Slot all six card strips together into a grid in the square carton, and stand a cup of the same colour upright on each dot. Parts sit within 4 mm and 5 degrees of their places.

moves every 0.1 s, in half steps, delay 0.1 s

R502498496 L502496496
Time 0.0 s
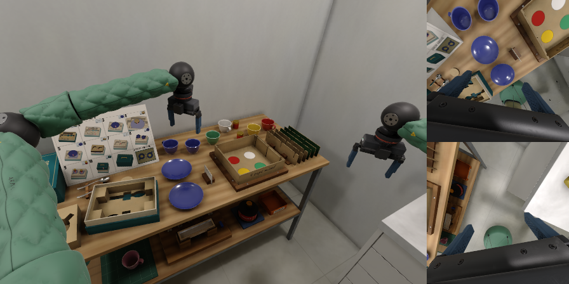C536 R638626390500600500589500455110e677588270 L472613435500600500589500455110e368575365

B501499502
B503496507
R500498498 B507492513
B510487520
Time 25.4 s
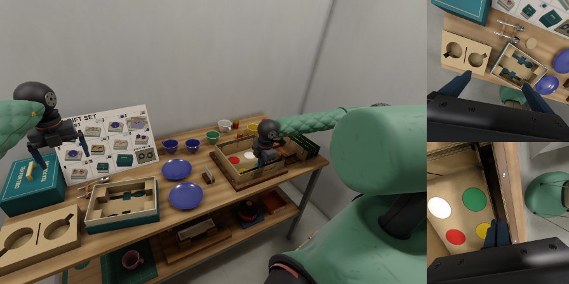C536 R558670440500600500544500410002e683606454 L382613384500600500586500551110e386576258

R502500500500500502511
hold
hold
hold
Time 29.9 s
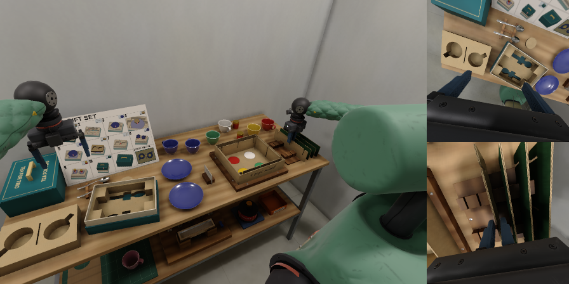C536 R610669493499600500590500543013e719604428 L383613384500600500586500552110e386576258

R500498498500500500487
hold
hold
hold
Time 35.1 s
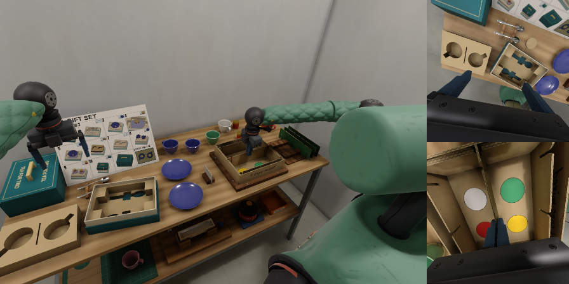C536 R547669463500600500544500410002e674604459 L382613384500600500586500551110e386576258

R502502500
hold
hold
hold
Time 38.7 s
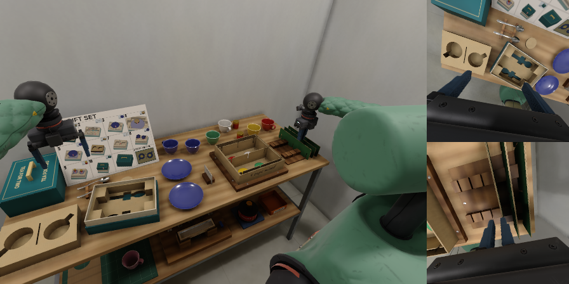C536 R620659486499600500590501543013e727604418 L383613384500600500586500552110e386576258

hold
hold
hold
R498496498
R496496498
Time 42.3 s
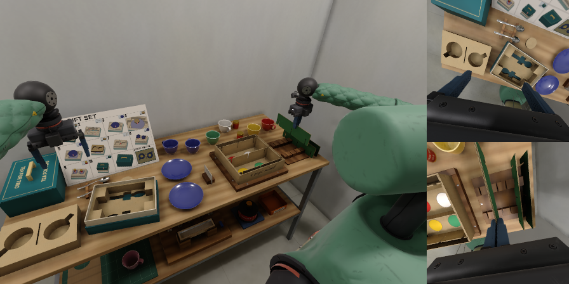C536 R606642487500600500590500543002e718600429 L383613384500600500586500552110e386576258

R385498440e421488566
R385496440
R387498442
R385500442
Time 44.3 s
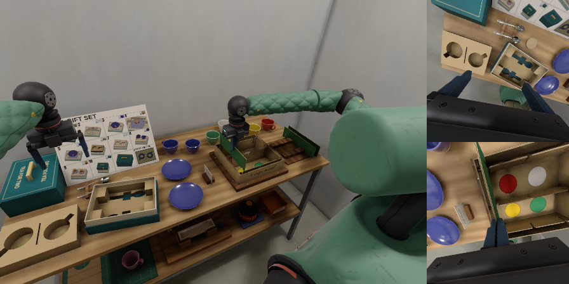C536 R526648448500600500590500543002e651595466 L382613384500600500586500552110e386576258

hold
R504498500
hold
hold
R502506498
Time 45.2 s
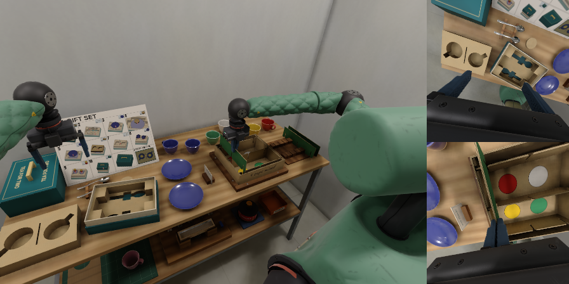C536 R526652448500600500590500544002e652597466 L382613384500600500586500552110e386576258

R502524500
R504534500
R504546498e492520503
R502554498 Le499494514
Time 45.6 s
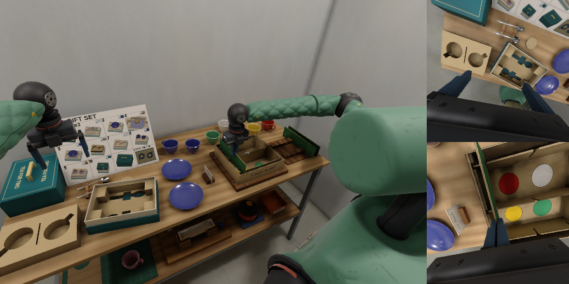C536 R526658448500600500590500544002e652600466 L382613384500600500586500551110e386576258

R502556500e488526503
R502548500
R502526500
R504516500
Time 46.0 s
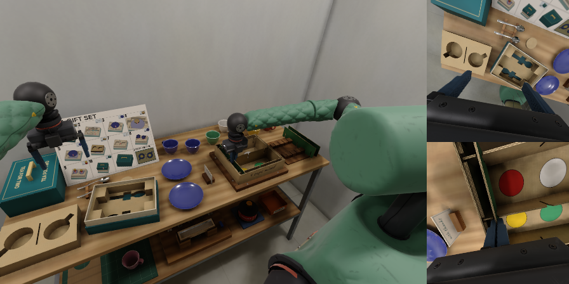C536 R526669448500600500590500544002e651604466 L382613384500600500586500551110e386576258

hold
hold
hold
hold
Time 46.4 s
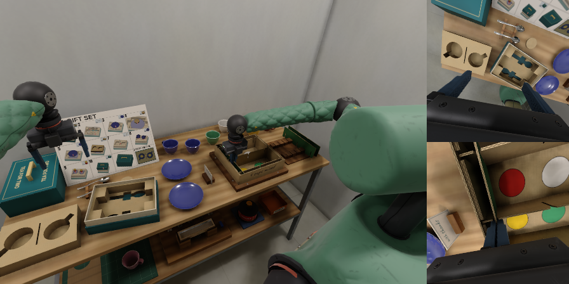C536 R526670448500600500590500544002e651605466 L382613384500600500586500552110e386576258

hold
R502502498500500500511
hold
hold
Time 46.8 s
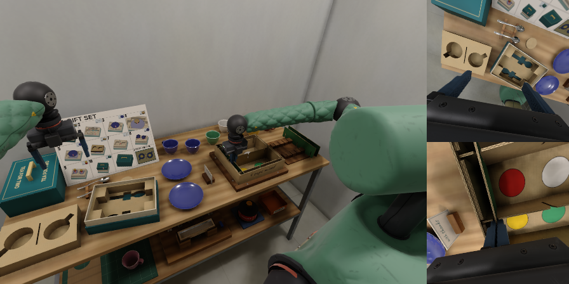C536 R526670448500600500590500544009e651605466 L382613384500600500586500552110e386576258

hold
hold
hold
R502494500
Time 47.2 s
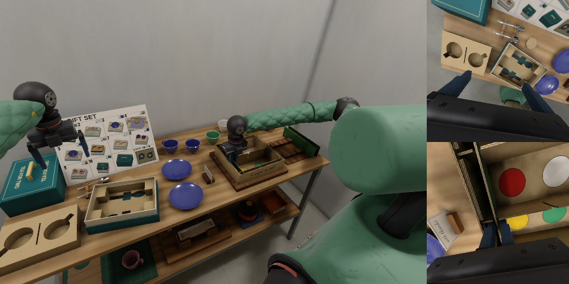C536 R526671448500600500590500544013e651605466 L382613384500600500586500551110e386576258

R502474500
R506450501
R527432509
R554428520
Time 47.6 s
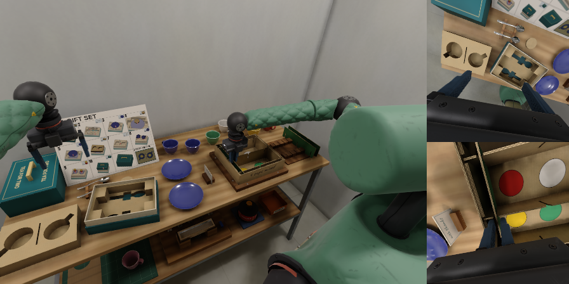C536 R527666448500600500590500544013e652603466 L382613384500600500586500551110e386576258

R585448533
R610480543e600492466
R620496548
R620498548
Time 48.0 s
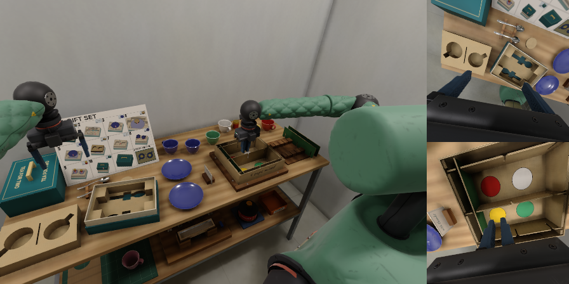C536 R543656455500600500590500544013e670599460 L383613384500600500586500551110e386576258

R618500546
R620500546
R622498549e592506441
R620496548e585502440
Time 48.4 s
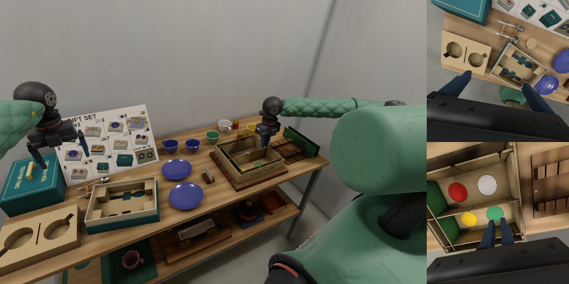C536 R569656465499600500590501544013e694601448 L382613384500600500586500552110e386576258

R620496548e577500439
R620500546
R622498549
R620498548
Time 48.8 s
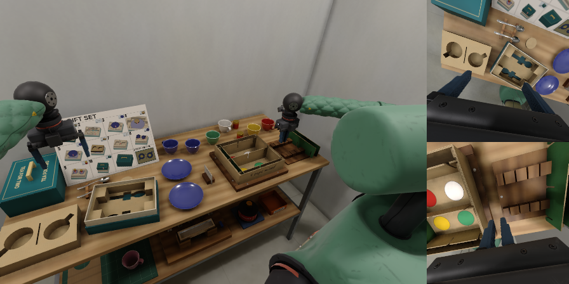C536 R594656476499600500590501544013e714601433 L383613384500600500586500551110e386576258

R616500546
R608504543
R585510533
R550518519
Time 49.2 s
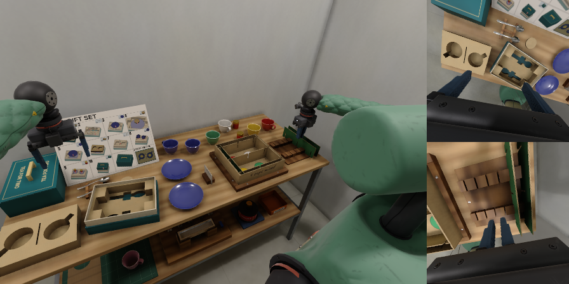C536 R620656486499600499590501544013e727603419 L383613384500600500586500551110e386576258

R523514508
hold
hold
hold
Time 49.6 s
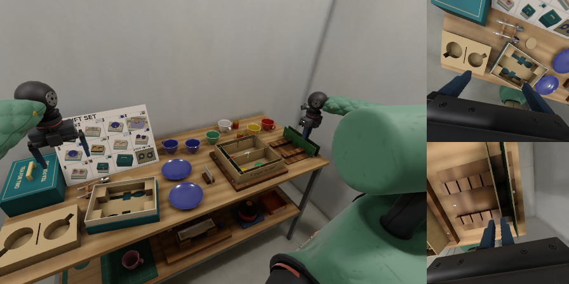C536 R627660489500600500590501544013e730603415 L383613384500600500586500551110e386576259

hold
R500496498
R498496498
R496494496
hold
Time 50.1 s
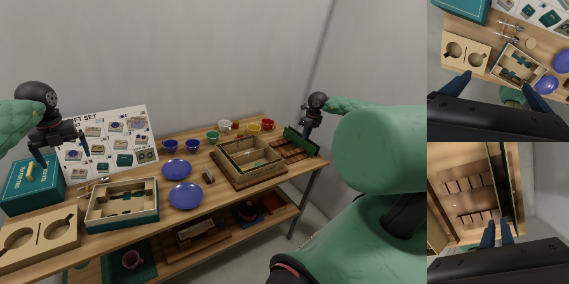C536 R627659489500600500590500544013e730603415 L383613384500600500586500551110e386576258

hold
hold
R500506516
R499516534500502500500
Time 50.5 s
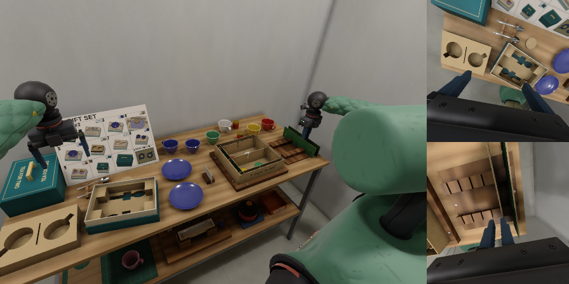C536 R626659489500600500590500544013e730603416 L383613384500600500586500551110e386576258

R499528534
R499536526
R499534512
R500526502
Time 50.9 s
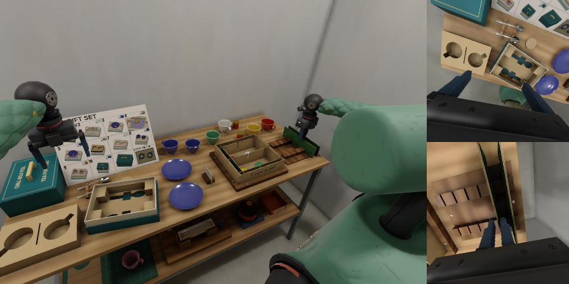C536 R626666496500600499590500543013e727604419 L383613384500600500586500551110e386576259

hold
R500500496
hold
R500498498
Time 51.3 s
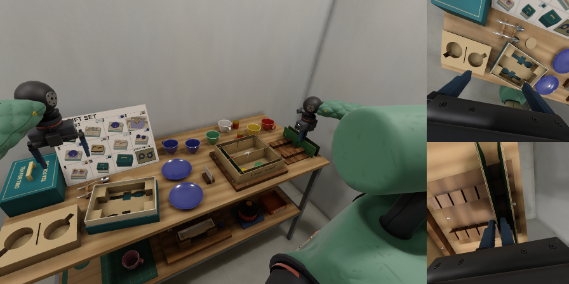C536 R626669496500600500590500543013e726605420 L383613384500600500586500551110e386576258

hold
hold
R500496498500500500487
hold
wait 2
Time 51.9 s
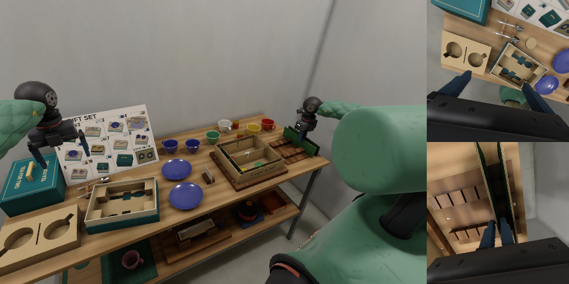C536 R626669496500600500590500543005e726605420 L383613384500600500586500551110e386576258

hold
hold
R500486498
R500466498
R500442498
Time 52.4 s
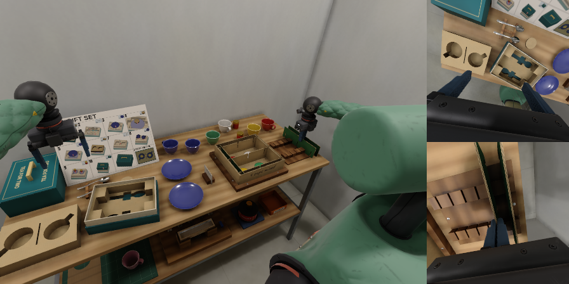C536 R626669497500600500590500543002e726605420 L383613384500600500586500551110e386576258

R498424498
R493408493
R479394488e482482522 Le499500510
R450412473e470480533
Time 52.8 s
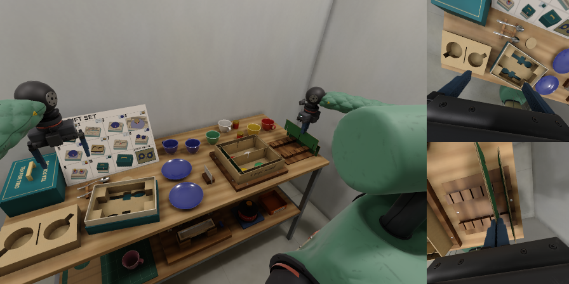C536 R625654496500600500590501543002e726603420 L383613384500600500586500552110e386576258

R414452455
R391488445
R383498444
R383498442
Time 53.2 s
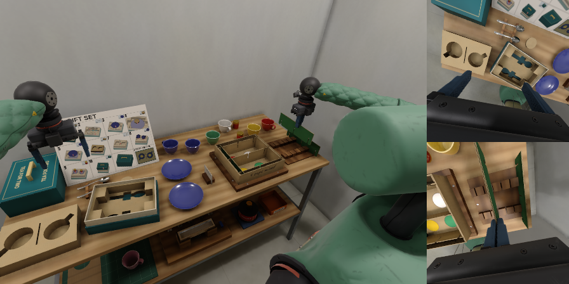C536 R609642488500600500590500543002e719600427 L383613384500600500586500552110e386576258

R385498440e423486567
R389500443e421484564
R391500445
R414514455
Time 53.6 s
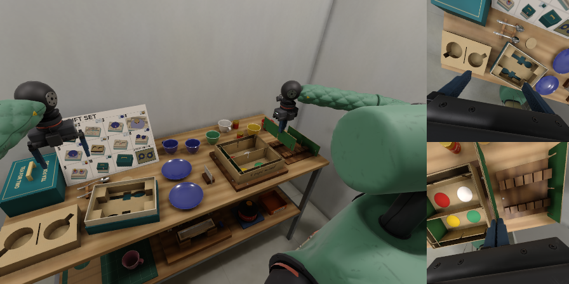C536 R584643476500600500590500543002e705597440 L383613384500600500586500551110e386576258

R452530473
R481532488
hold
R502502498
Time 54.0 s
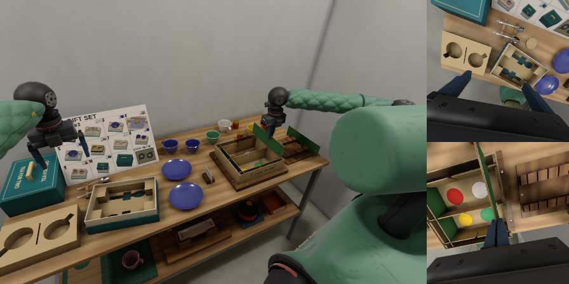C536 R572648470500600500590500543002e696598447 L382613384500600500586500551110e386576258

hold
hold
hold
hold
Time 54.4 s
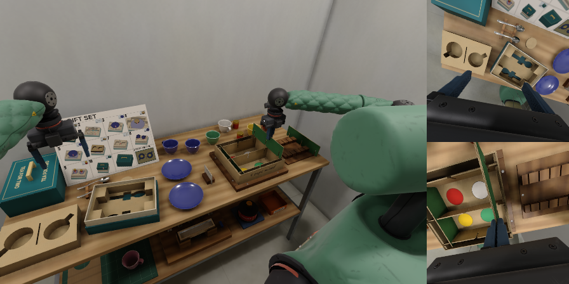C536 R572648470500600500590500543002e696599447 L383613384500600500586500552110e386576258

R504498500
hold
hold
hold
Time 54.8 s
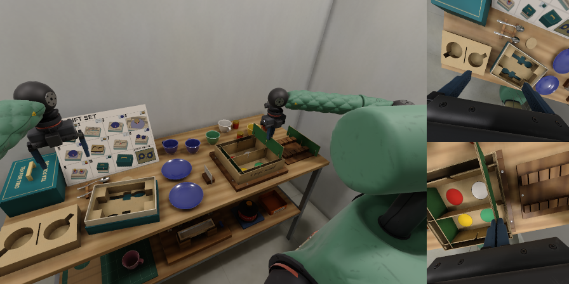C536 R572648470500600500590500543002e696599447 L383613384500600500586500552110e386576258

R500508498
R500518500500498500500
R500522500
R502522500
R502522498502500500500
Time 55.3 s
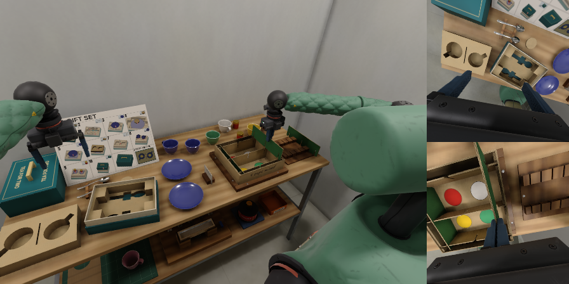C536 R572652470500600499590500544002e696600447 L382613384500600500586500551110e386576258

R502522498
R500532498e489508507
R502546500e487508507
R502556498
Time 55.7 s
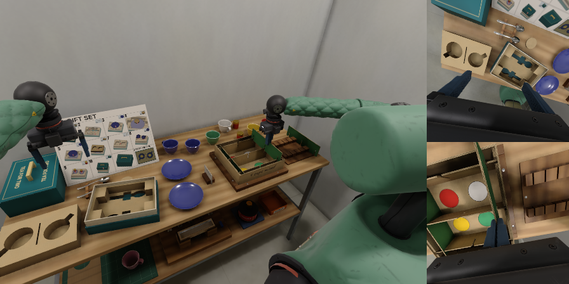C536 R572658470500600500590500544002e696601447 L383613384500600500586500551110e386576258

R502558498
R502544500
R502530500
R502514498
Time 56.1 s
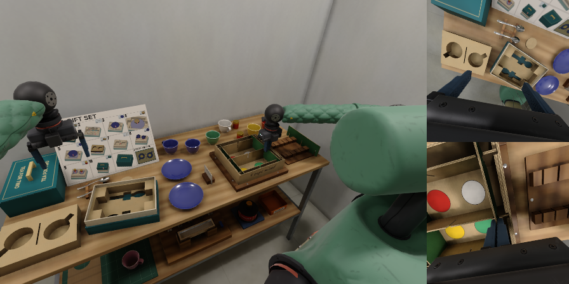C536 R572669471500600500590500544002e696604447 L382613384500600500586500551110e386576258

hold
hold
R502502498500500500511
hold
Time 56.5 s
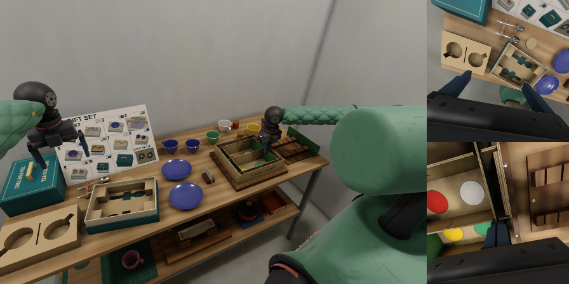C536 R572670470500600500590500544002e696605447 L382613384500600500586500551110e386576258

hold
R500496498
hold
hold
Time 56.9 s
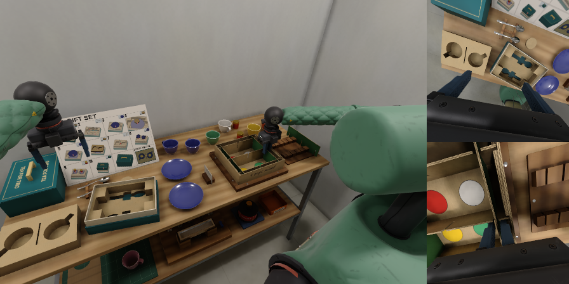C536 R572671470500600500590500544013e696605447 L383613384500600500586500551110e386576258

R502484500
R502460500
R516436504
R541424512
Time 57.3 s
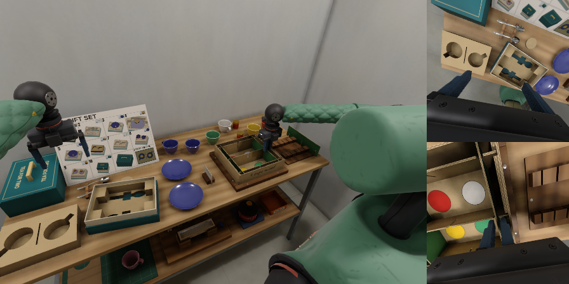C536 R572666471500600500590500544013e696604447 L383613384500600500586500551110e386576258

R574436524
R601470532e565494450
R619492540e568498443
R622498545
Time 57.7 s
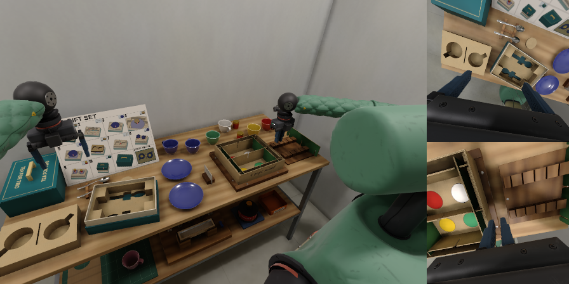C536 R589656476500600500590500544013e707601439 L383613384500600500586500551110e386576258

R622500543
R618498542
R617500540
R617502540
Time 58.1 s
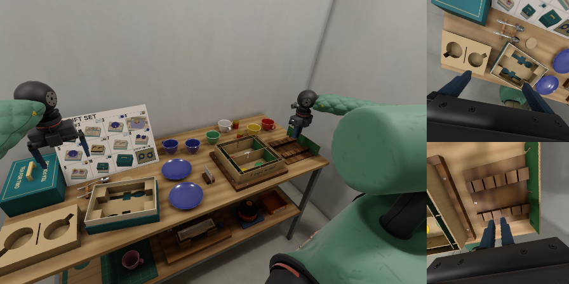C536 R615656486500600500590501544013e723602424 L383613384500600500586500552110e386576258

R597508532
R568516521
R535516512
R512506503
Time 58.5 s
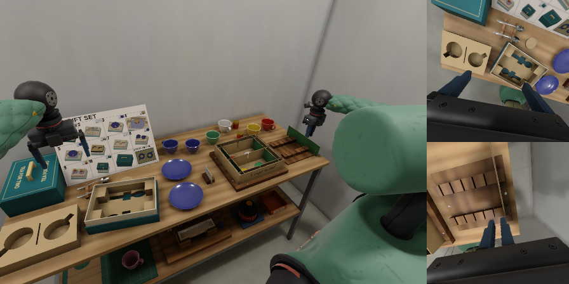C536 R633659492500600500590501544013e731603413 L383613384500600500586500552110e386576258

hold
hold
hold
hold
hold
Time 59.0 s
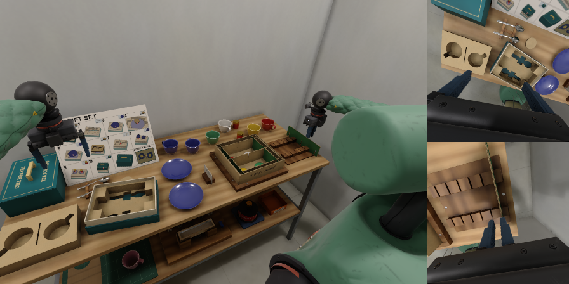C536 R634659493500600500590500544013e732603412 L383613384500600500586500551110e386576259

R498496496
R496496496
hold
hold
R500496498
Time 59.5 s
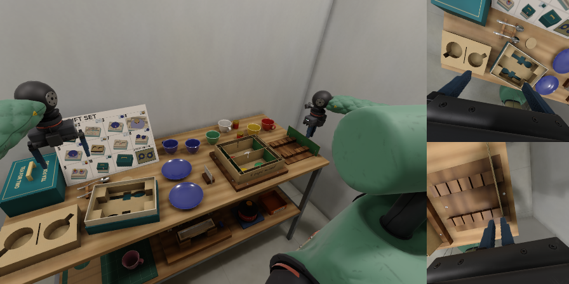C536 R633659492500600500590500544013e732603413 L383613384500600500586500551110e386576258

R500498502
R500504516
R499514530
R499526532
R499534526502502500500
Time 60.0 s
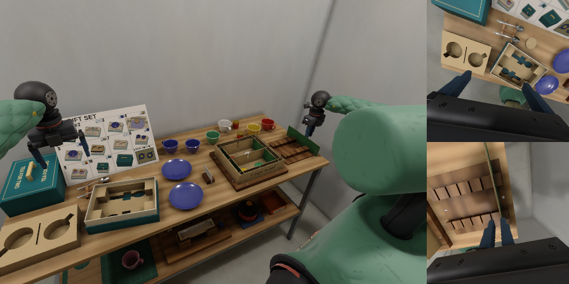C536 R633661496500600500590500544013e730604415 L383613384500600500586500552110e386576258

R501534514
R500526502
R500512496
R500502496
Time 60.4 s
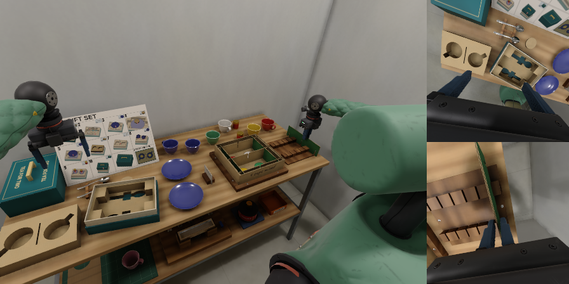C536 R633669500500600500590500543013e729604417 L383613384500600500586500551110e386576258

hold
hold
R500496498500500500487
hold
hold
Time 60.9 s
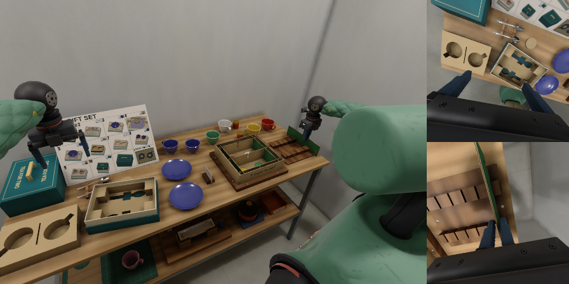C536 R633669500500600500590500543013e729605417 L383613384500600500586500551110e386576258

hold
hold
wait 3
R498484498
R498466498
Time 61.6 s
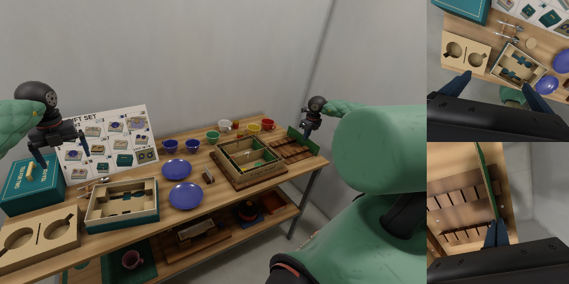C536 R633669500500600500590500543002e729605416 L383613384500600500586500551110e386576258

R500440498
R500416498
R489402493
R470396483
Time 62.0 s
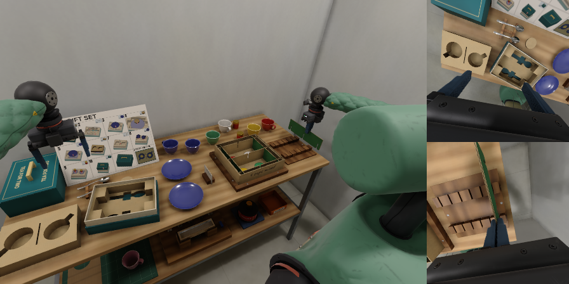C536 R633655500500600500590500543002e729604416 L383613384500600500586500552110e386576258

R439420468e468484539 Le499502512
R406460452e457484550
R381486444
R376496439
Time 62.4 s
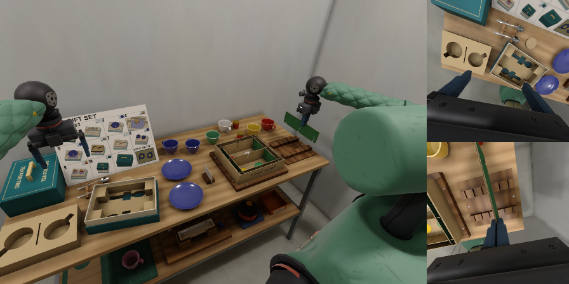C536 R618642492500600501590500543002e725601422 L383613384500600500586500552110e386576258

R382498440
R382498438
R381498440e419488570
R381498440e413482570
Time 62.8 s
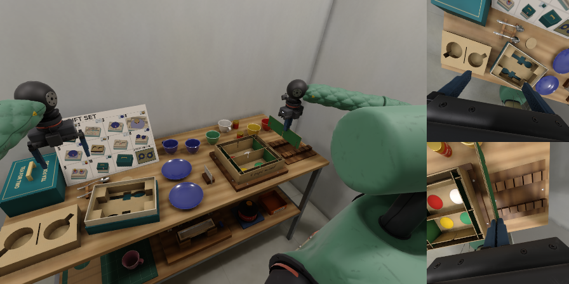C536 R592642480500600501590499543002e712599435 L383613384500600500586500551110e386576258

R379496440
R379496440
R379498440
R387502444e389490559
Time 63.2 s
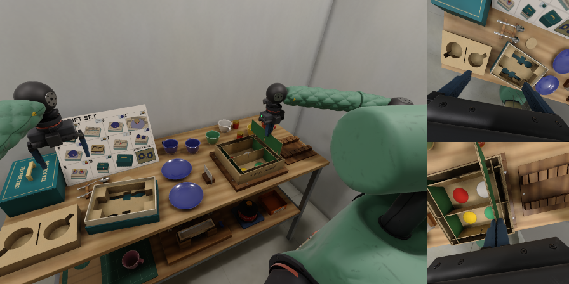C536 R566642467501600501590499543002e693596449 L382613384500600500586500552110e386576258

R410514455
R447530470500498502500
R481532488
R498516498
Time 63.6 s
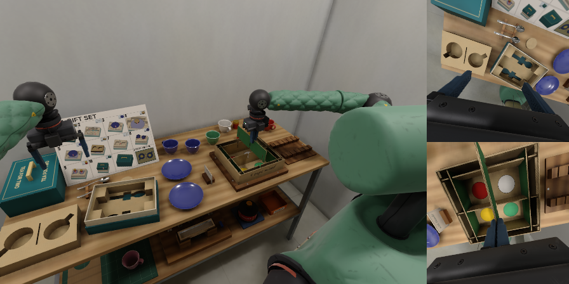C536 R549647459500600500590500544002e676596458 L382614384500600500586500551110e386576258

hold
hold
R502498498
hold
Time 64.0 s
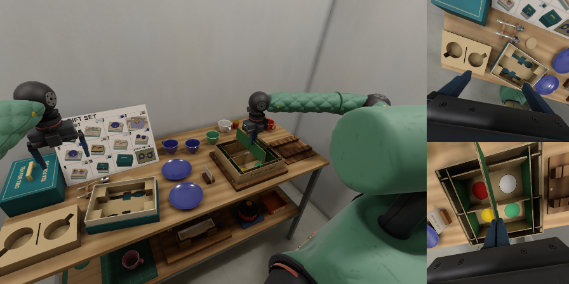C536 R549648459500600500590500544002e675597458 L382613384500600500586500552110e386576258

hold
R506498501
hold
R506498501
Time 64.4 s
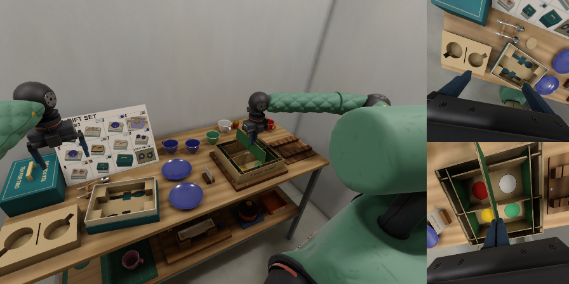C536 R549648459500600500590500544002e675597458 L382613384500600500586500552110e386576258

hold
hold
R502508498
R502518498
